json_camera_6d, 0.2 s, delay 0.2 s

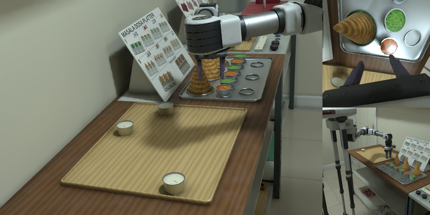R 178 -112 1525, 9 90 42, 99 -11 2, 66. Base. Camera 631, -10 -91 -41
{"arm": {"position": [0.178, -0.112, 1.525], "rotation": [-0.064, -0.414, 0.908, 0.994, -0.112, 0.019], "gripper": 0.066}, "base": [0.000, 0.000, 0.000]}

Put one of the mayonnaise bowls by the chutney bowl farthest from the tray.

{"arm": {"position": [0.106, -0.070, 1.459], "rotation": [-0.063, -0.410, 0.910, 0.994, -0.106, 0.021], "gripper": 0.066}, "base": [0.000, 0.000, 0.000]}
